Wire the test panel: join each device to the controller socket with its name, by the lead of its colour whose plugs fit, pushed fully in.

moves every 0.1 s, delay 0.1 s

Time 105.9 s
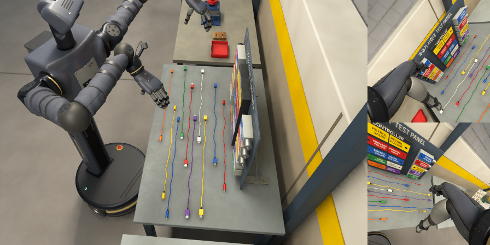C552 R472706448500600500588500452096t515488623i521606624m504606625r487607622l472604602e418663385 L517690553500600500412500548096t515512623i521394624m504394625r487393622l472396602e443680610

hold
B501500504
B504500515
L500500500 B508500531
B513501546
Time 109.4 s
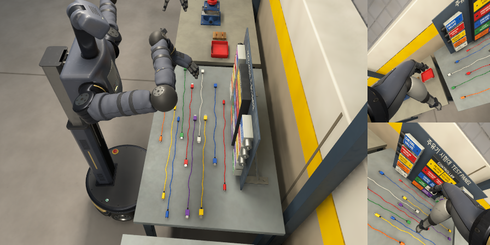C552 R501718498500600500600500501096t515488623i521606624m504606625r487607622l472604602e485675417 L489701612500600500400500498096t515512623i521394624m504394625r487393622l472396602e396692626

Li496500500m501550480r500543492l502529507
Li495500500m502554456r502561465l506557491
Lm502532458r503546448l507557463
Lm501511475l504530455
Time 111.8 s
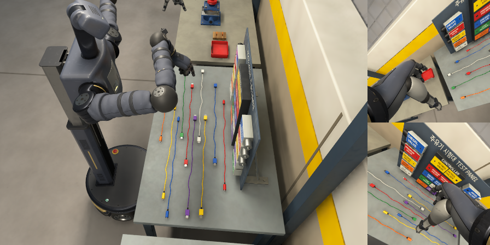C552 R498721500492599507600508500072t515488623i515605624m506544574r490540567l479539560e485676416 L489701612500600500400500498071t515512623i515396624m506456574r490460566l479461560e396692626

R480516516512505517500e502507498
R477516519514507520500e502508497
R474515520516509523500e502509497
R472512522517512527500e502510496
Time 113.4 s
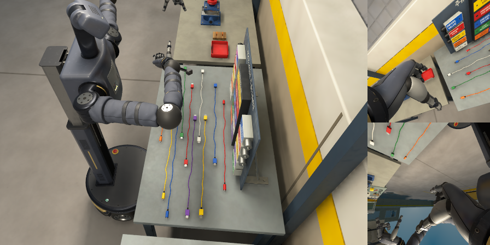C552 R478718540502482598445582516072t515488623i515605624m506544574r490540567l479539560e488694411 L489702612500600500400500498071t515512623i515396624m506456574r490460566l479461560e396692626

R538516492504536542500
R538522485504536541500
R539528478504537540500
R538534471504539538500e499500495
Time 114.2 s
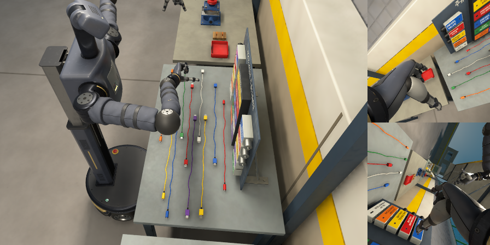C552 R513743521586535538460499592072t515488623i515605624m506544574r490540567l479539560e487695406 L489702612500600500400500499071t515512623i515396624m506456574r490460566l479461560e397692626

R513540440502542523500e499498498
R507538437501541519500e499499498
R501534436500540515500e499500497 Le501502500
R496529436499539512500e499499497
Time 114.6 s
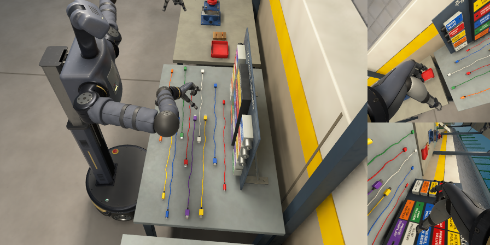C552 R519761494576564488522492597072t515488623i515605624m506544574r490540567l479539560e486695404 L489701612500600500400500498071t515512623i515396624m506456574r490460566l479461560e396691625

R492524438498537509500e499500497
R489517440496535505500e500499498
R485513443495532503500e499500499 Le501503501
R484508447494529501500e499500498
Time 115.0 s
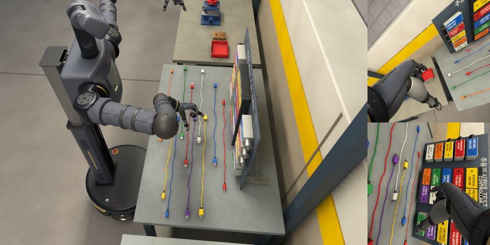C552 R515773465549573452570500571072t515488623i515605624m506544574r490540567l479539560e486695402 L489702612500600500400500498071t515512623i515396624m506456574r490460566l479461560e396691626

R483505451494526499500e499500499 Le501501500
R484501457493523498500e500500499
R484498462493520497500e500500500
R485496467493517497500e500500500
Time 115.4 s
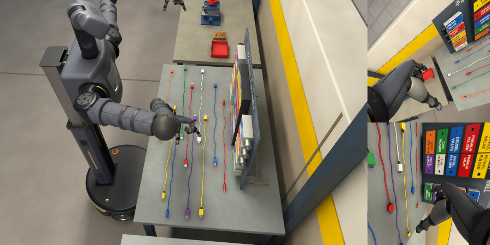C552 R507775443526568431592504539072t515488623i515605624m506544574r490540567l479539560e485695400 L489701612500600500400500498071t515512623i515396624m506456574r490460566l479461560e396692626

R487495472494514497500e499500500
R489495478495512497500
R491496483495509497500e501500501 L500500500
R494496488496506498500e501499502
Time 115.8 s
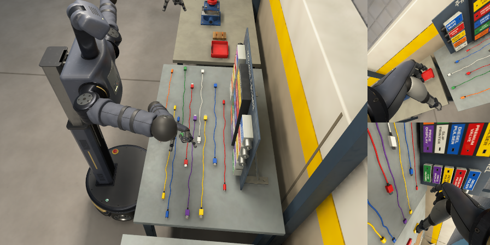C552 R500773430512561422599502517072t515488623i515605624m506544574r490540567l479539560e484696399 L489702612500600500400500499071t515512623i515396624m506456574r490460566l479461560e396692626

R496497492497504499500e501498502
Re500501500
hold
R500500500
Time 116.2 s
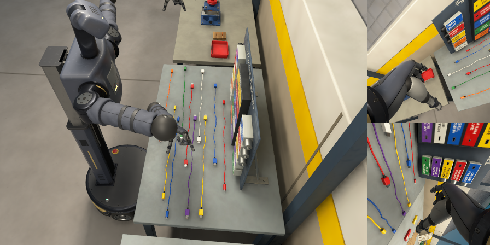C552 R498772426508557418599500510072t515488623i515605624m506544574r490540567l479539560e485695400 L489701612500600500400500498071t515512623i515396624m506456574r490460566l479461560e396691625

hold
hold
hold
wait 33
R502502499t500505502i500489502 L503504496501500500500t500495501i500506501
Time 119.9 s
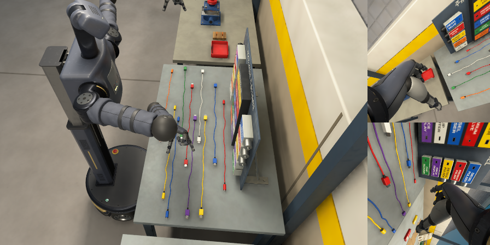C552 R498772426508557418599500510072t515488623i515605624m506544574r490540567l479539560e485695400 L489701612500600500400500498071t515512623i515396624m506456574r490460566l479461560e396691625

R505503497t500512502i500483502 L507510492502501500500t500488501i500512501
R509505495t500511501i500485501 L513518486504502499500t500487501i500511500
R514507493500499500500t500512500i500489500 L518524480506502499500t500487500i500507499
R517509491t500509500i500489500 L523531474507502499500t500488500i500508499
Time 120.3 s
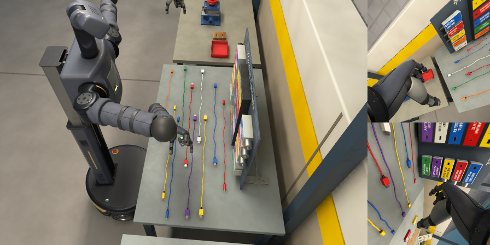C552 R500773425508557418599500510053t515498625i515590626m506544574r490540567l479539560e484696399 L492706609500600503400500500054t515501624i515409626m506456574r490460566l479461560e398692626

R519509490500499499500t500511500i500489500 L527536471508503498500t500487500i500511500
R520510489t500511500i500489500e498498496 L528538470509503498500t500488500i500512500
R520511489501498500500t500509500i500490500e497499495 L528538470510503498500t500489500i500512500
R521510490t500509500i500494500e495506490 L528538470510503498500t500491500i500511500
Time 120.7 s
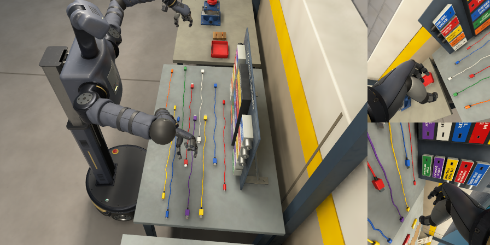C552 R508777421509557418599500511034t515511625i515576626m506544574r490540567l479539560e483696397 L502720598502599515400502504032t515486624i515421625m506456574r490460566l479461560e412703627

R520510490500499500500t500509500i500496500e494514486 L527537470511504498500t500493500i500505500
R520510489500499500500t500503499i500493499r500500499e493517485 L527537469512504498500t500498500i500503500
R520510489500498500500t501522494i503475492m500500498r500500498l500501498e493515486 L528537469513504497500t500501500
R519511489t500504499i500496499m500500499r500501500l500501500e493516487 L528538469513504497500t501490498i501514497m500500499r500500499l500500499
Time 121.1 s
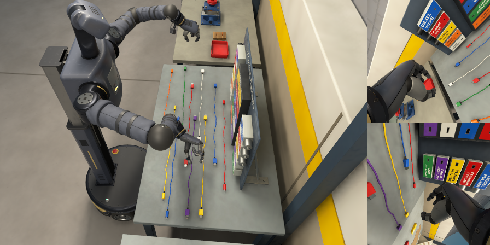C552 R517781417511557419599500513020t515521625i515568626m506543574r490540566l479539560e481700392 L514736586506595530401503510019t515477624i515430626m506457574r490460566l479461560e431721622

R519511490500498499500t501520495i502487495m500500498r500501498l500500499 L527538470513505497500t500498500i500501500m500499500r499500500l501500500
R520510490t499493503i498514504m500500501r500500501l500500501 L527538470513505498500t501487497i501511497m500500499r500500499l500500499
R520509490 L527539470513504498500t499503501i499494501m500500501r500500501l500500501
R520510490501498500500e489523486 L527539471513504497500
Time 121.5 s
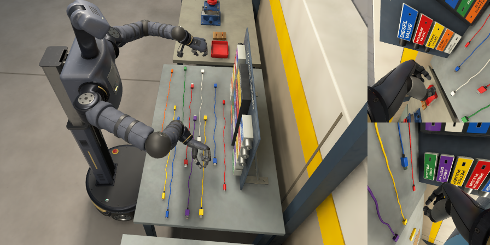C552 R526786412513557419599500516000t516536622i517555622m506543573r490541565l478539559e479705388 L527752573511588547402504517010t516471624i516437624m506456574r490460566l479461559e446734612

R520511489e487527483 L527539471513504497500e524520471
R519511487500499500500i500502500e493517492 L527538470512504497500e523518469
R520509489500498499500 L528538469511504497500l500500499e521517468
R520510491e498509499 L528539471511504498500
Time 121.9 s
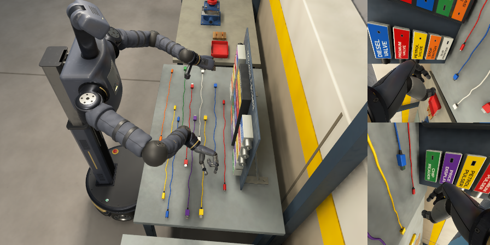C552 R534790407514557419599500517015t515525625i515568626m506544574r490540566l478540559e476713384 L539769561517577562403503523016t515475625i515432625m506456575r490460567l479461560e457743599

R520510491500498500500e497515499 L528539472510504498500
R519511490 L527539471509504498500
R519510489 L526538471508503498500
R518509491 L524534475507503498500
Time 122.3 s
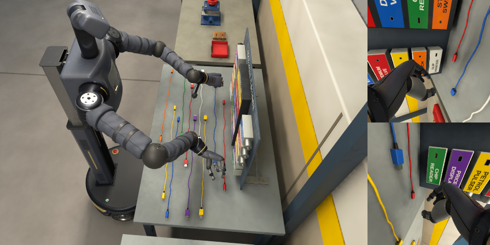C552 R543795403516557419598500519016t515525625i515569626m506544574r490540566l478540559e475717384 L551785549522566572404501529016t515475625i515432625m506456575r490460567l478461559e465750583

R515508493500498500500 L521529480506503499500
R510505496 L515521487504502499500
R505502497 L509513492502501499500
R502501499 L504506496
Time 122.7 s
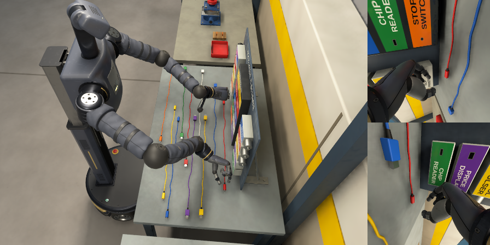C552 R550798400517557420598500521016t515525625i515569626m506544574r490540566l478540559e476719386 L560797540526558577405500532016t515475625i515432625m506456575r490460567l478461559e470753568

L502503498
R500500500 L500501500500500500500
R500500500
hold
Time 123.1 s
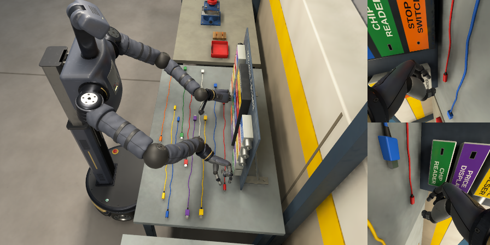C552 R550799400517557420598500521016t515525625i515569626m506544574r490540566l478540559e476720386 L561799538527558577405500533016t515475625i515432625m506456575r490460567l478461559e471754566

hold
hold
L500500500e507489503
Le513479505
Le516475505
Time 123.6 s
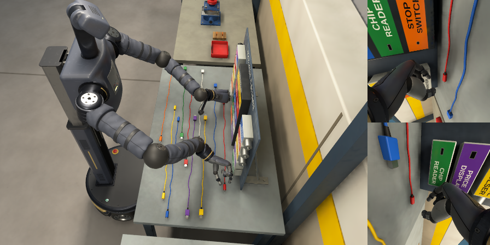C552 R550799400517557420598500521016t515525625i515569626m506544574r490540566l478540559e476720386 L561799538527557577405500533016t515475625i515432625m506456575r490460567l478461559e471752567

L500500500e515475503
Le514475501
Le514473499
Le513474497
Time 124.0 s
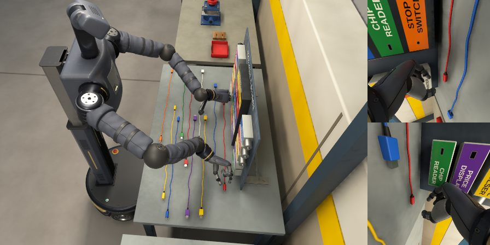C552 R550799400517557420598500521016t515525625i515569626m506544574r490540566l478540559e476720386 L561799539527557577405500533016t515475625i515432625m506456575r490460567l478461559e478742568

Le512475495
Le512475493
L500500499e511475491
L499500499e510475489
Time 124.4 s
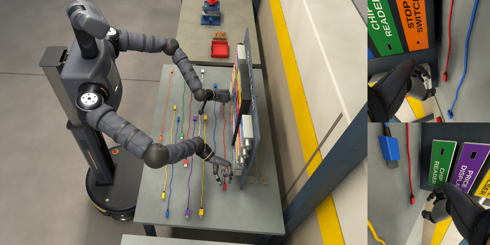C552 R550799400517557420598500521016t515525625i515569626m506544574r490540566l478540559e476720386 L561799539527557577405500533016t515475625i515432625m506456575r490460567l478461559e483731566

Le510475486
Le509475484
L500500500e506482488
hold
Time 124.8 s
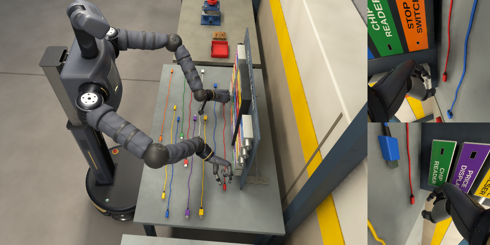C552 R550799400517557420598500521016t515525625i515569626m506544574r490540566l478540559e476720386 L561799539527557577405501533016t515475625i515432625m506456575r490460567l478461559e487720561

hold
hold
hold
R500506500 L500506500e498509501
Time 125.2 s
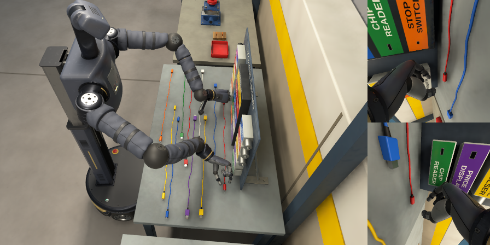C552 R550799400517557420598500521016t515525625i515569626m506544574r490540566l478540559e476720386 L561799539527558577405500533016t515475625i515432625m506456575r490460567l478461559e488718559

R500513500 L500513500e496518502
R500519501500501500500 L500519501501501501500e495524501
R501521501 L500521501e494524500
R501518501 L500518500e494521499
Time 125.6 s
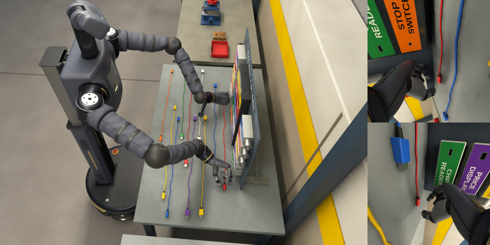C552 R550805400516557420598500520016t515525625i515569626m506544574r490540566l478540559e477723388 L561805539527557578406499533016t515475625i515432625m506456575r490460567l478461559e486724560

R500513500 L499513499e495516499
R497508500 L497508500e496511501
R495506500 L495506501e497507503
R493503501 L492503501e498504505
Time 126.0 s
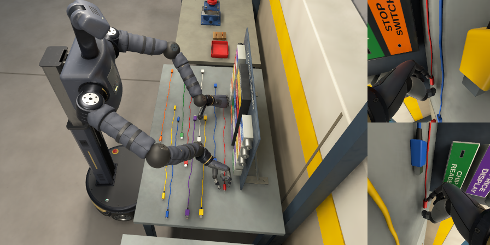C552 R550810400516557420598500520016t515525625i515569626m506544574r490540566l478540559e477726390 L560810539527557578406499533016t515475625i515432625m506456575r490460567l478461559e484732560

R490501501 L488501501
R489499501 L488499501
R490498500 L489498501
R494495500 L492495501
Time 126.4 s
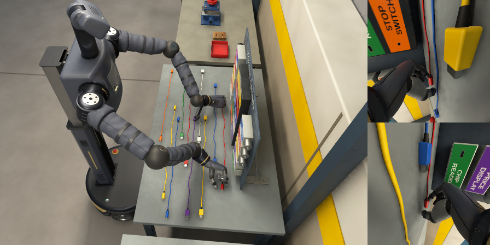C552 R546810401517557420598500520016t515525625i515569626m506544574r490540566l478540559e476727389 L556810539527557577406499533016t515475625i515431625m506456575r490460567l478461559e483732563

R498491500 L497491501
R501487501500503500500e503491500 L501487500500497500500
R503484501500507500500 L503485498500493500500
R506482502500512500500 L505483496500488500500
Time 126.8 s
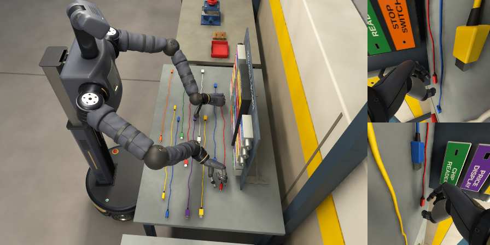C552 R545806401514557419599500517016t515525625i515569626m506544574r490540566l478540559e476725387 L555806539525557578405500531016t515475625i515431625m506456575r490460567l478461559e484730565

R507482502500515500500 L507482496500485500500
R506485502500514500500 L506485496500486500500
R504490502500510500500 L504489498500490500500
R502494501500506500500 L501494499500494500500
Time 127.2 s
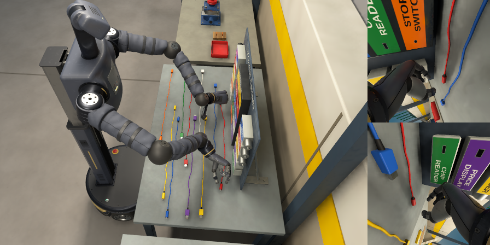C552 R547799401498558418600500498016t515525625i515569626m506544574r490540566l478540559e479723392 L557800538509557581401500512016t515475625i515431625m506456575r490460567l478461559e485730558

L500497499500497499500
hold
hold
R500505501500502500500t501503500i500499500 L501505501500498500500t500498500i500502500e500501494
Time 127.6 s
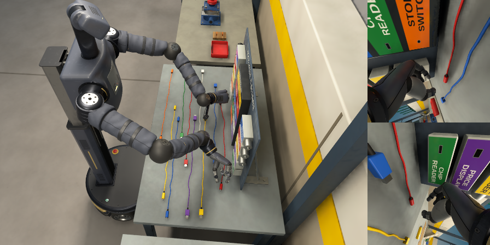C552 R547798401496558418600500494016t515525625i515569626m506544574r490540566l478540559e480723393 L557798537506557582400500508016t515475625i515431625m506456575r490460567l478461559e486730555

R501511501500504500500t501509498i501493498r500500499 L501511501500496500500t501489498i501509498m500500499r500500499e499506488
R502518501499506500500t500502500i500497500r499500500 L502519500500494500500t500498500i500502500e497513480
R502523500499507500500t500499500 L502523499500493500500t500501500
R501523500500505500500 L501522499500494500500
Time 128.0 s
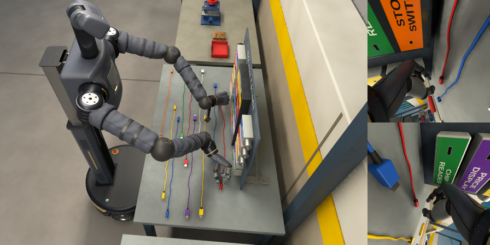C552 R547804402490557418599500488010t515530624i516565625m506543574r490540566l478540559e481727397 L557804538501557582400500501009t515470624i516436625m506456574r490460566l478461559e485732551

R500518500500503500500 L500518500500497500500
R500512500500501500500r501500500 L500512500500499500500
R500507501 L500508500
R500504501
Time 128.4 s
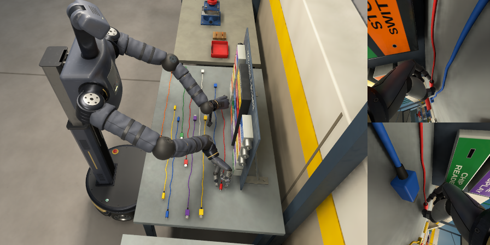C552 R548811402487557419599500484012t515528624i515566626m506543574r490540566l478540559e481733403 L557811538497557582400500496012t515473624i515434625m506456574r490460566l478461559e483739543

L499502500
hold
hold
Rt501504500i500495500 Lt501496500i500504500
Rt501505500i501494500 Lt501495500
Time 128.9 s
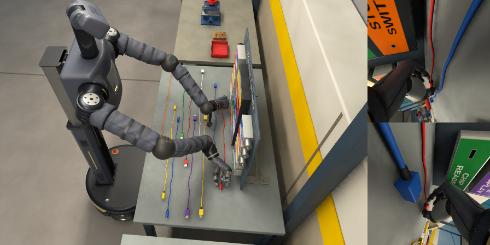C552 R548811402487557419599500484012t514528624i515566626m506543574r490540566l478540559e481733404 L557811538497557582400500496012t514472624i515434625m506456574r490460566l478461559e483739542

Rt501505500i501493500 Li501505500
Rt501505500i501492499 Lt501496500i501506500m500500501
Rt500505500i501492499 Lt501496500i501507500
Rt500505500i501492499 Lt500496500i501508499
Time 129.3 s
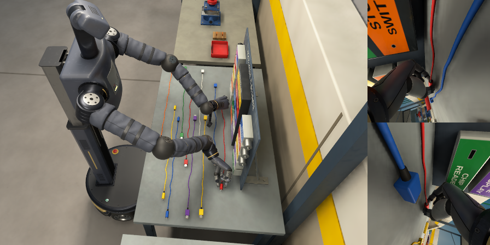C552 R548811402487557419599499484004t515533625i515561626m506543574r490540566l478540559e481733404 L557811538497557582400500496006t515467624i515437626m506456574r490460566l478461559e483739542

Rt501502499i501495498 Lt500496500i501509499
Rt501508497i502489496m500500499r500500498l501500499 Lt500499500i501507499
Rt502514495i503484494m500500497r500500497l501500497 Lt501495498i502510497m500500499
Rt502516495i503483494 Lt502488496i503515495m500500497r500500497l501499498
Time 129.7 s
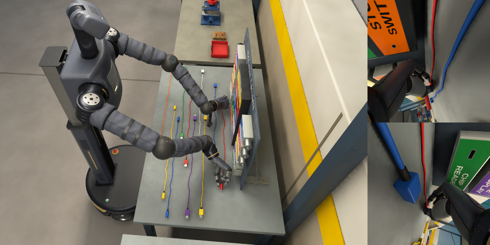C552 R548811402487557419599499484001t515535624i516559626m506544573r490540565l479540559e481733404 L557811538497557582400501496003t515466625i515440627m506456575r490460566l478461559e483739542

R499501500m500500497r500500497l500500497 L499502500t502484494i503518493
R499499500i503483494m500500497r500500497 L499499499m500500497r500500497l501499497
R498495502m500500497l500500498 L498495498t501484495i503518493m500500497r500500497
R496489505500499500500t501512496i502485495m500500497r500500497l501501498e502489495 L497488498500501500500t501487496i503515495m500500497r500500497l500500498
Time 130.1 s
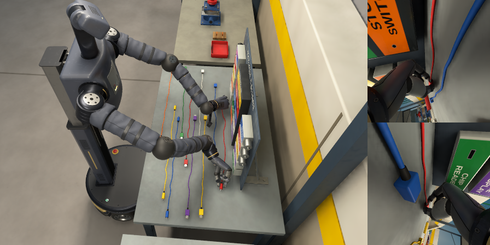C552 R548811402487557419599500484001t515535624i516559626m506544569r491540561l479540555e481733403 L557811537497557582400500497001t515465624i516442626m506456571r490460563l479460556e483739542

R494483508500497500500t501508498i501490497m500500497l501501498 L497482498500503500500t501491498i502510497m500500497r500500497l500500498
R492479513500494500500t501506498i501492497m500500497r499501497l500501498 L497477497500507500500t501492498i501508498m500500497r500500497l500500498
R491477518500490500500m500500497 L497474498500510500500m500500497r500499498l500499498
R492476522500486500500m500501498r499501499 L497473500500514500500i501509497m500500497l500499498e505474533
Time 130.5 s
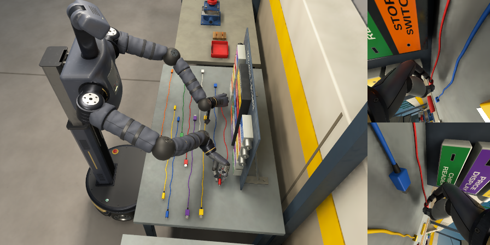C552 R545804406492557418600500490002t515534624i516558626m506544566r490540558l479541553e482728400 L556803536503557582400500504002t515465624i516441626m506456567r490460559l479460554e485734549

R495476524500484500500t501509498r500502499l500500499 L498474501500517500500t501491497i502510496r500499499e503472534
R497474525500482501500t501508498i501493498 L498473502500518500500i502510497m500499498r500499499
R499473525500481501500 L498473503500519501500i501509497
R500473525500481500500 L498473503500519501500r499499499
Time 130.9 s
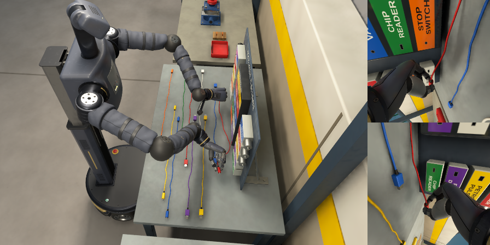C552 R544793417513557419599500516003t515534624i516559626m506545564r490542557l478541552e481720394 L556791536524557579404500529002t515465624i516441626m507455564r490459558l478459552e486723564

R500473524500481500500e498479491 L498472503500519500500t501492498r499499499
R501473524500481500500e498478492 L499472503500519500500
R502473524500481500500e497479492 L499473503500519500500
R502473524500482500500 L499474503500519500500t501490497
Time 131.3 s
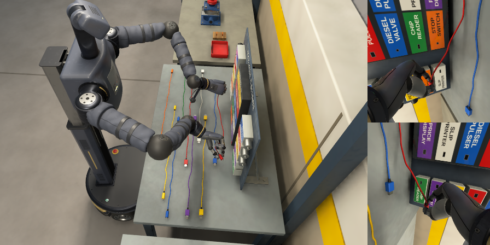C552 R545781428535557426590500543002t515534624i516559626m506545564r490542557l478541552e480711390 L556780537545557569416500555002t515466624i516441626m507455564r490458557l478459552e483713578

R502473524500482500500 L500474503500519500500t501491498i501508498e485477529
R503474524500481500500 L500473503499519500500e483476527
R504475524500481500500 L500473503499519500500t501491497i501509497
R505475524501481500500 L500476503500519500500t501489496i502512496
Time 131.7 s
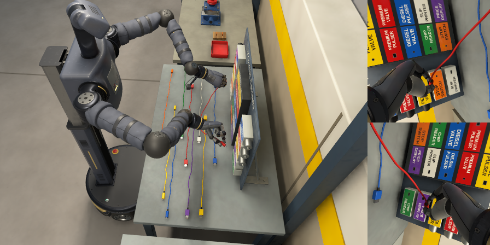C552 R547770438554557438575500566002t515534624i516559626m506545564r490542557l478541552e478703387 L557768538562557553435500576002t515465625i516441626m507455564r490458557l478459552e476703591

R506474525501481500500 L501476503500519500500t501488496i502513496m500500499r500499499l500499499
R505475523500481500500t501509497i501491497 L501478503500520500500t501486495i502514495
R505476522500481500500t501511497i502489497m500500499 L502479503500520500500t501488496i502513496
R506478520500481500500t501512496i502488496r500501499e494482496 L503481504500519500500t502486496i503514495
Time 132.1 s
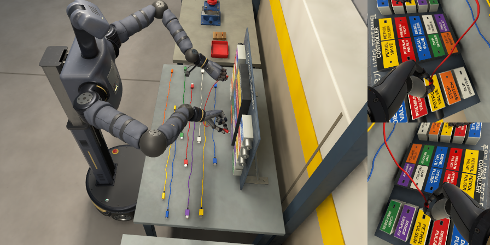C552 R550759449569557455554500584002t515534624i516559626m506545564r490542557l478541552e476696384 L557759538575557533459500591002t515465624i516441626m507455563r490457556l478458551e468696600

R506479518500481500500t501510497i502489497l500501499 L503482503499519501500t502485495i503516494
R506481516500481500500t502512496i502488496m500500499 L504483503500519501500t502486496i502514495
R506482515501481500500t501510497i501489497 L504483502500519500500t501488496i501512496
R506485512501483500500t502512496i502488495 L503485501500517500500t501492498i501508498
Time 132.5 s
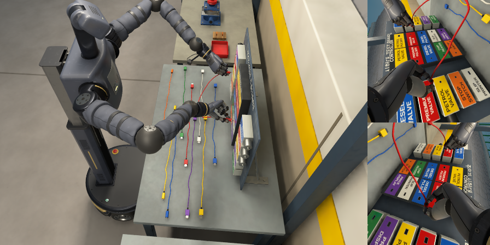C552 R552751458579557476528500596002t515535624i516558626m506545563r490543556l478542551e473689383 L559751539581557511486500599002t515465624i516442626m507455563r490457556l478458551e464687603

R505487510500486500500t501513496i502486495 L503488502499515500500
R504491508500490500500t501509497i502491497 L502491501500511500500i501509497m500500501r500500501l501501501
R502494506500493501500t501507498i501493498 L501495501500506501500
R501497503m500500501r500500501l501500501 L500497500500503501500
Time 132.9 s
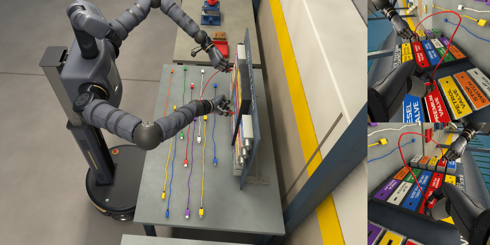C552 R555746463582557491510500599002t515535624i516559626m507545563r490543556l478542551e472684383 L560746539582557496506500600002t515465625i516441626m507455563r490457557l478458552e463681601

R500499501500499500500
hold
hold
hold
